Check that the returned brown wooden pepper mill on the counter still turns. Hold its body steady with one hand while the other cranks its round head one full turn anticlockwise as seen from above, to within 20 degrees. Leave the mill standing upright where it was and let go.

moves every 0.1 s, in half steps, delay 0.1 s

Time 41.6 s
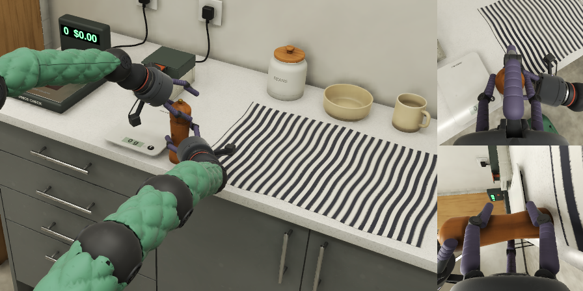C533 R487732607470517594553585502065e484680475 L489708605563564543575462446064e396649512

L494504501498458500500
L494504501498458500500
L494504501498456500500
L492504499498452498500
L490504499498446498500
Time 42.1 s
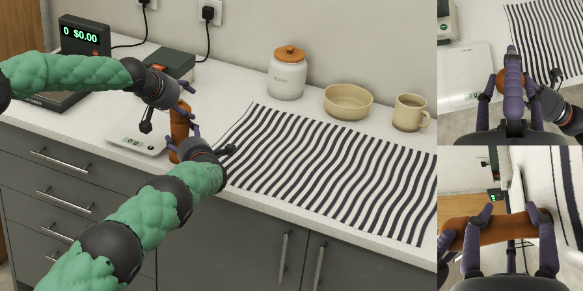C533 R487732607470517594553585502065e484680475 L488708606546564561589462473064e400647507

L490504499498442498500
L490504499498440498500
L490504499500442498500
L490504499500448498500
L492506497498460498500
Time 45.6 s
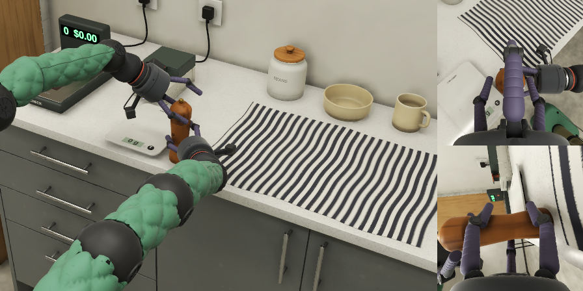C533 R487732607470517594552585501065e484679475 L489708605573565521555462426080e397661517

L496496496
hold
hold
hold
hold
L496498496500494500490
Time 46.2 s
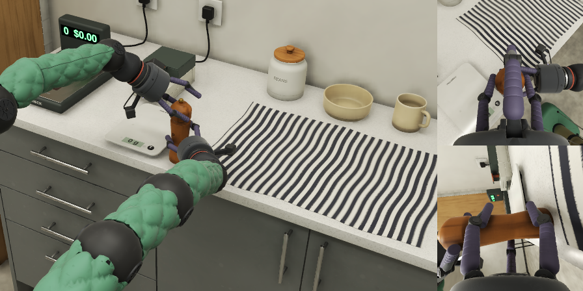C533 R487732607470518594552585501065e484679475 L489708605574564520554462425064e398662517

L496500498500484500500
L494500499500468500500
L494502501500454500500
L494502501500448500500
L494502501500448500500
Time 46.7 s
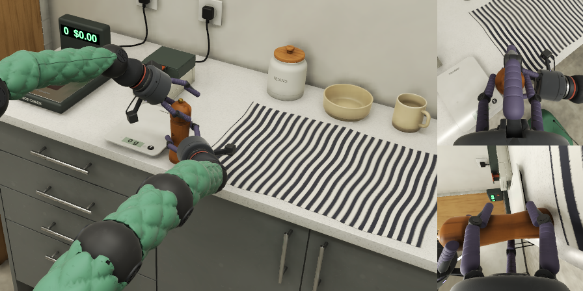C533 R487732607470517594553585501065e484679475 L489708605568564536569462438064e396654515

L494502501498452500500
L494502501498456500500
L494502501498458500500
L494504499498456500500
L492504499498454498500
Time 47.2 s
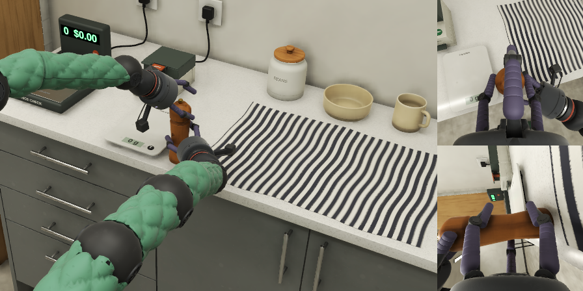C533 R487732607470517594553585502065e484680475 L488708606551564557586462465064e398647509

L492504499498450498500
L490504501498444498500
L490504501498442498500
L490504499498440498500
L490504499498444498500
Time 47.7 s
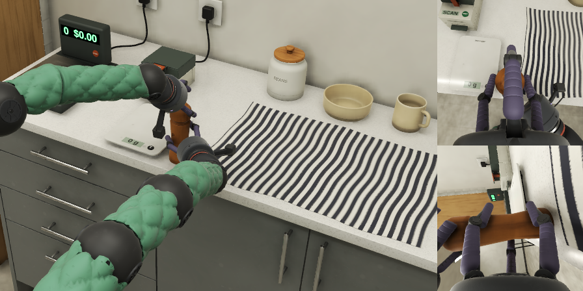C533 R487732607470517594553585502065e484680475 L487708607525564573593463501064e407653504

L490504497498450498500
L492504497500462496500
L492504495500474496516
L494504495500482496500
L494504495498488498500
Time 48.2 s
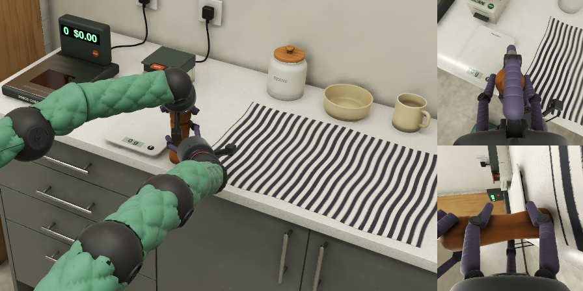C533 R487732607470517594553585502065e484679475 L486708607503564577588462528064e419664501

hold
hold
hold
hold
hold
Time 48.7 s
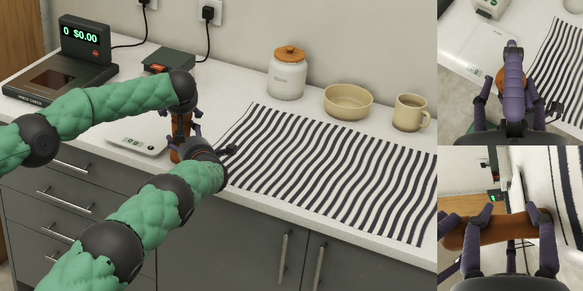C533 R488731607470517594552585501065e484679475 L486709607500564577587462532080e421667501

L494496495500500498500
hold
hold
hold
hold
L498494498496514500500
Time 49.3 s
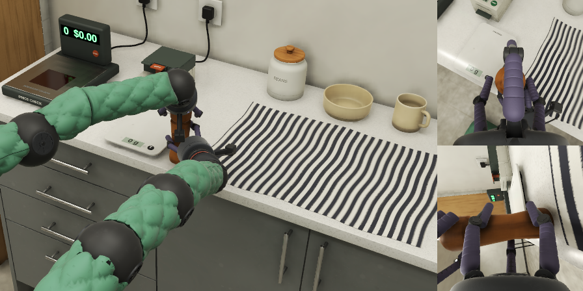C533 R487731607470517594552585501065e484679475 L486709607500564577587462532080e420667501

L502492498490532501500
L502492500486556503500
L504496496484572504500
L505498494488578503500
R496496498 L507496493492574501500
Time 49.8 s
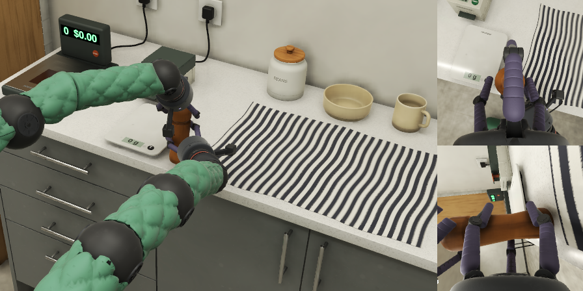C533 R487731607470517594552585501065e484679475 L487708608519570569593465510080e412658504

L505496490496570500500
L505496490500568498500
L503494490502568496500
L503494490505568492500
L501494488505568488500
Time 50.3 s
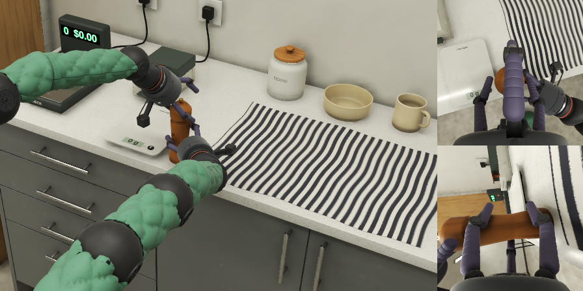C533 R487732607470517594552585501065e484679475 L489709606550572548586466462080e401652510

L503494488507564487500
L503490490507554485500
L501492490505542486476
hold
hold
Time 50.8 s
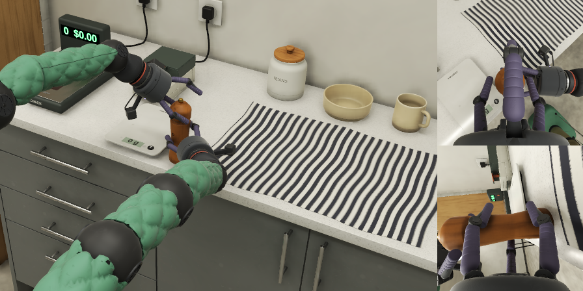C533 R487732607470517594552585501065e484679475 L489708605572566524558462428080e398660517

hold
hold
hold
hold
hold
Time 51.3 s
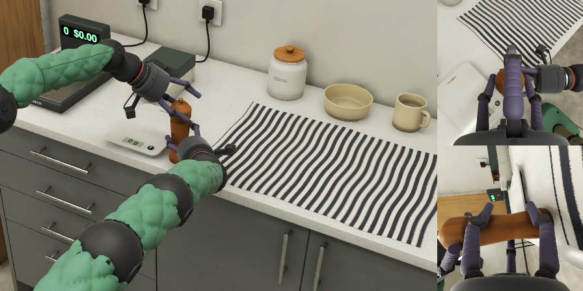C533 R487732607470517594552585501065e484679475 L489708605574564521554461426064e398662517

L496496496500498500500
L496498496500490500500
L496498498500480500500
L496500500500464500500
L494500501500454500500
L494500501500448500500
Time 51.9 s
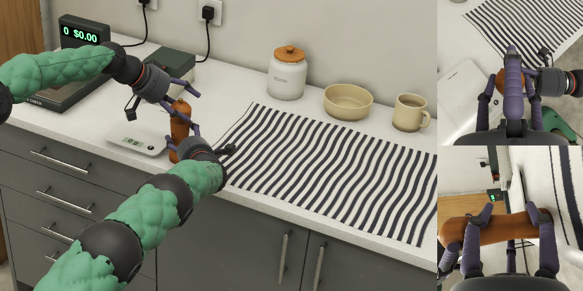C533 R487732607470517594553585501065e484679475 L489708605571564529562462432064e396656515

L492502501500450500500
L494502501498454500500
L494502501498456500500
L494502501498456500500
L494502499498456500500
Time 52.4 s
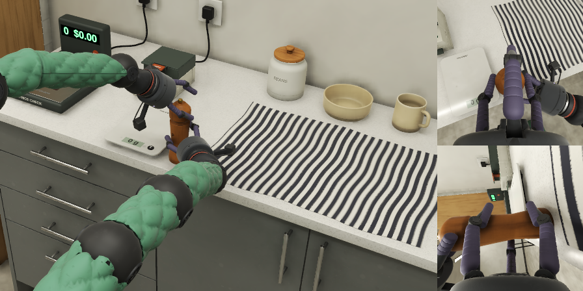C533 R487732607470517594553585502065e484680475 L488708606555564553583462459064e397647510

L494502499498452498500
L492502499498446498500
L490504499498442498500
L490502499498442498500
L490504499498442498500
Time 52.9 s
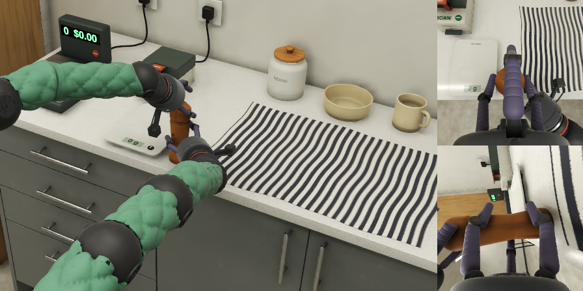C533 R487732607470516594553585502065e484680475 L487708607532564570592463492064e406652504

L490504499498446498500
L490504497498454496500
L492504495498468496516
L494504495500478496500
L494504495498486498500
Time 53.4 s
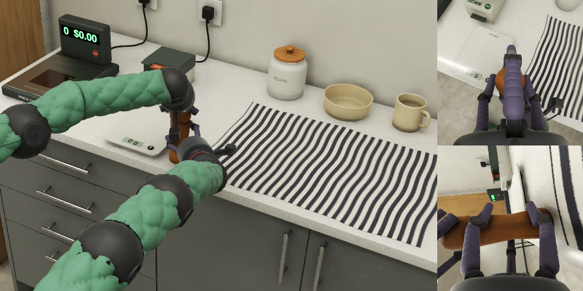C533 R487732607470517594553585501065e484679475 L486708608505564577589462526064e418664501

L496504496498492498500
L494494495
L494492495500498498500
hold
hold
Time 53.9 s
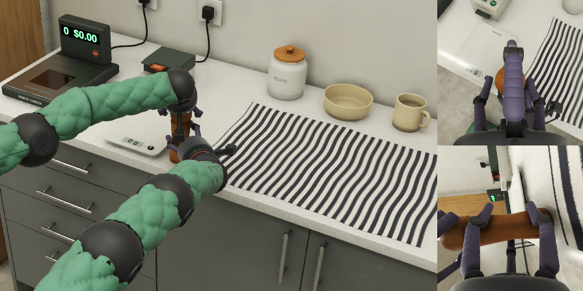C533 R488731607470517594552585501065e484679475 L486709608501564576587462531080e420667501

hold
hold
L496496496496514500500
L500494498490532501500
L502492498486554503500
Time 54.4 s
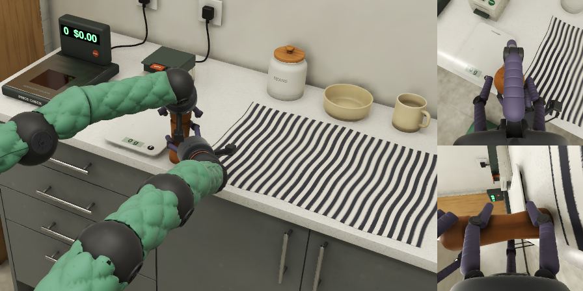C533 R487731607470517594552585501065e484679475 L486709608504565576588462528080e420666501

L504496496484570504500
L505498494488576503500
L505496492492574501500
L505496492496572500500
L503494492500570498500
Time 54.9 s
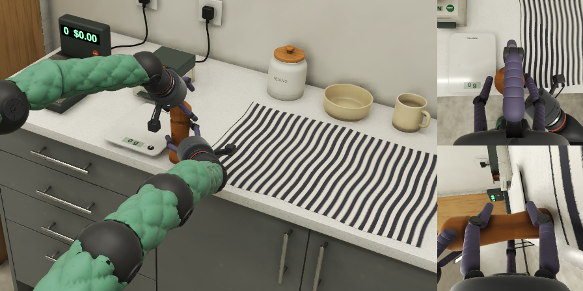C533 R487731607470517594552585501065e484679475 L488709607536573559593466485080e407654507

L503494490502568496500
L503494488505566492500
L503494488505568490500
L503494488507566487500
L501492490507556485500
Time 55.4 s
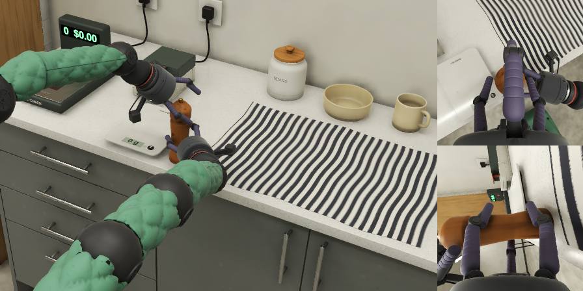C533 R487731607470517594552585501065e484679475 L489708606562570535573464441080e399654513

L499492490505542486476
L499494492503524490500
hold
L499498494500504498500
L497496494
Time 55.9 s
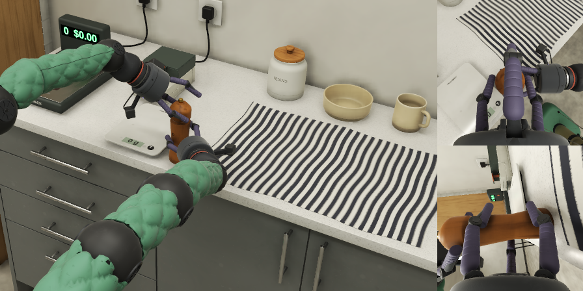C533 R487731607470517594552585501065e484679475 L489708605574564520554462425065e398662517

hold
L496496496500498500500
L496496496500490500500
L496496498500480500490
L494498499500466500500
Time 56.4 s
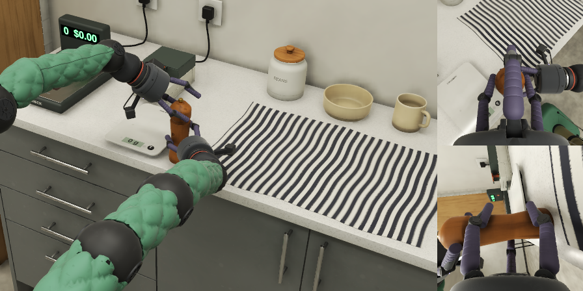C533 R487731607470518594552585501065e484679475 L489708605573564523556462427064e398662517

L494498501500454500500
L492500501500448500500
L492500501498448500500
L494500501498452500500
L494500501498456500500
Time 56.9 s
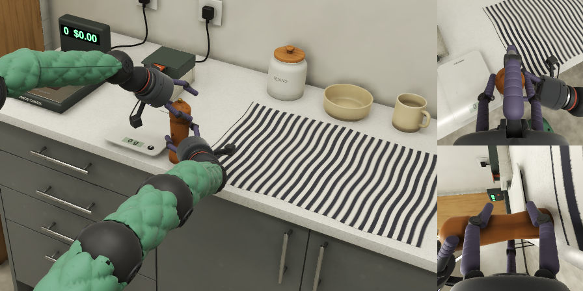C533 R487731607470517594553585502065e484679475 L488708606561564547578462450064e396649512

L494500499498456500500
L494500499498456498500
L494502499498452498500
L492502499498448498500e545550472
L490502499498444498500e555560475
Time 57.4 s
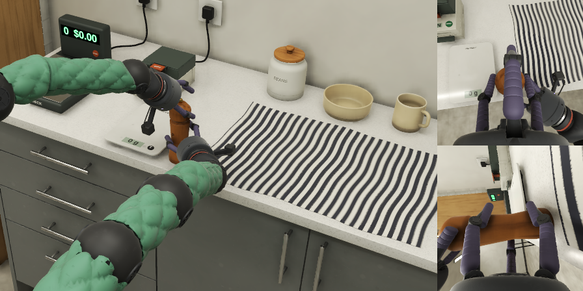C533 R487731607470517594553585502065e484679475 L487708607541564565590463479064e401649507

L490502499498440496500e562564480
L490502499498440496500
L490502499498444496500
L490502497498452496500
L492502495498464496500
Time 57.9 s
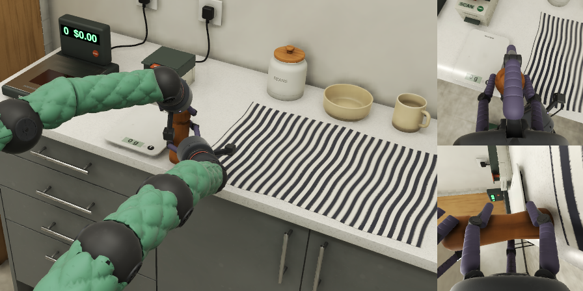C533 R487731607470517594553585501065e484679475 L486708608511564576591463518064e414660501

R498496496500500502532 L492502495498476496525
L494502495498484496500
hold
Le508514505
hold
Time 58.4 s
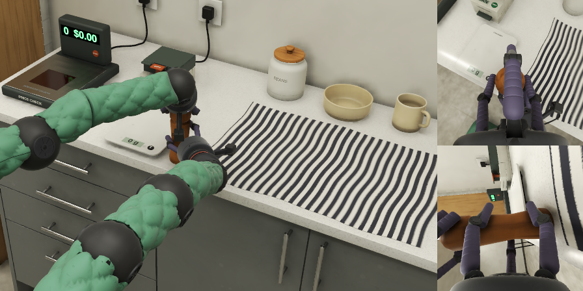C533 R488731607470517594553585501065e484679475 L485708608500564577587462532070e421669501

L494494495500498498500
hold
hold
hold
hold
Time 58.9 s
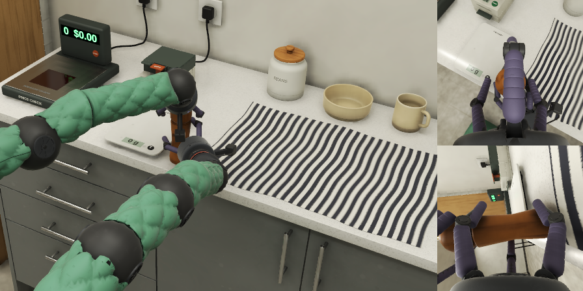C533 R488731607470517594552585501095e484679475 L485708608500564577586462533089e421669501

hold
hold
hold
hold
R503490486 L495486487
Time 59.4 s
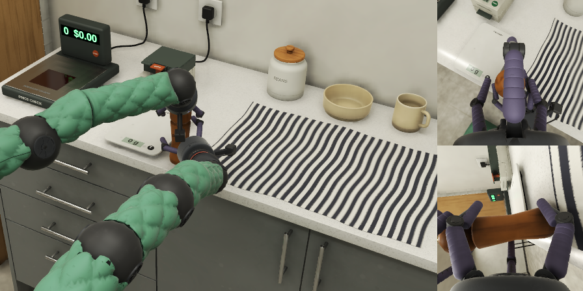C533 R487731607470517594552585501097e484679475 L485708608500564577586462533089e421669501

R509484471 L496472476
R519474444 L497452451
R526468420 L494440431
R529460402 L496432419
R528456398 L496428415
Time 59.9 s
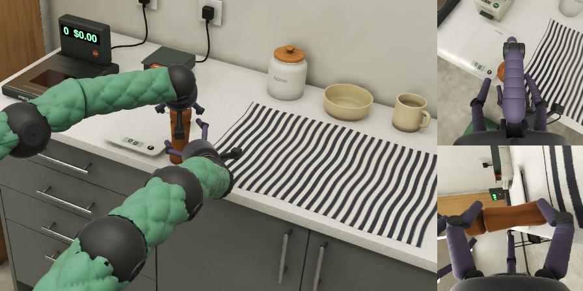C533 R491728597471517594552585501097e488671470 L485701599500564577586461532089e418660497

R527452400 L496432417
R525450408 L495436423
R519458425 L496450439
R511468449 L496464457
R505482472 L496480478
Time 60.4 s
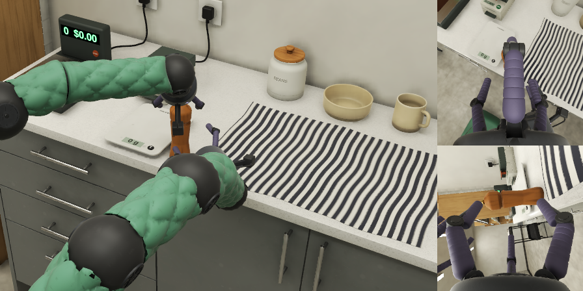C533 R497718577471517594552585501097e494654455 L485687583500564577586461532089e412644488

hold
hold
hold
hold
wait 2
R496496502 L498498500
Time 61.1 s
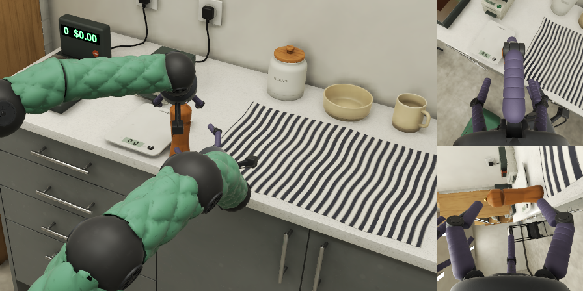C533 R498717575470517594552585501097e495651452 L485686581500564577586462533089e412642487

hold
hold
L496496500
hold
hold
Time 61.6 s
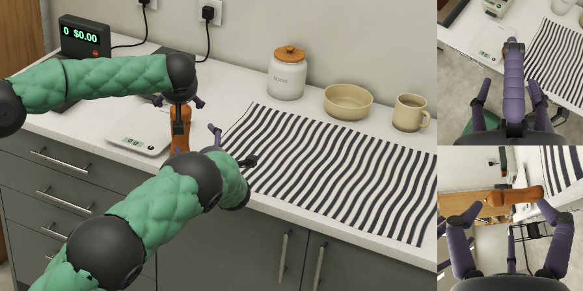C533 R498717575470517594552585501097e495651453 L486686582500564577586462533089e412642487

hold
hold
hold
hold
hold
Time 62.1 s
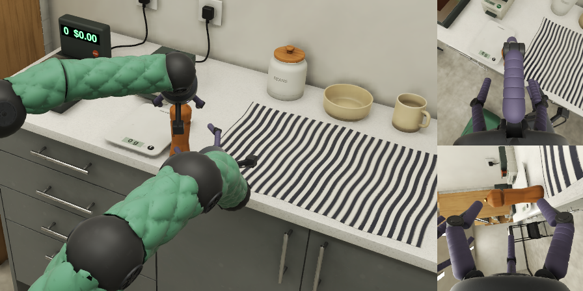C533 R498717575470517594552585501097e495651453 L486686582500564577586462533089e412642487

done
